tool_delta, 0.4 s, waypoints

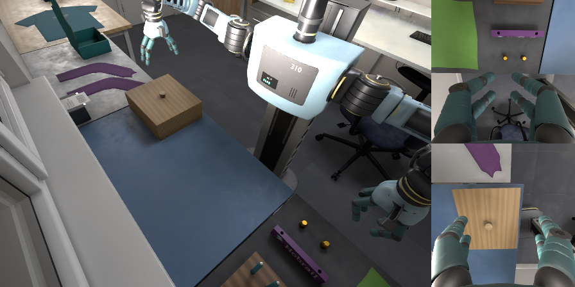R -201 478 832, 0 100 0, 76 0 65, 112, tips 18 -66 131, 19 66 131, -19 66 131, -19 -67 131. L 376 494 185, -1 100 0, -65 0 76, 26, tips 19 21 131, 19 -21 131, -19 -21 131, -19 21 131. Base. Camera 716, 3 78 63, 100 -4 0

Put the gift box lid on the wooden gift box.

R503502497500500500500t499501501i500500500m500500500r500500500 L500499500500500501503t500503500i500497500m500497500r500503500 B500500500
